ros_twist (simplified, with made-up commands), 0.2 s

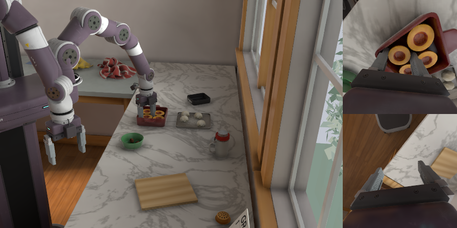R 349 22 220, 0 0 -100, 0 100 0, 94. L 31 619 35, 0 1 -100, 10 99 1, 60. Base. Camera 1293 -438 854, -64 63 -44, 69 72 1

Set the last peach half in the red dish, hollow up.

right_twist: {linear: {x: 0.000, y: 0.000, z: 0.000}, angular: {x: 0.00, y: 0.00, z: 0.00}}
right_gripper: {position: 0.094}
left_twist: {linear: {x: 0.001, y: 0.000, z: 0.104}, angular: {x: 0.00, y: 0.00, z: 0.00}}
left_gripper: {position: 0.061}
cmd_vel: {linear: {x: 0.000, y: 0.000}, angular: {z: 0.00}}
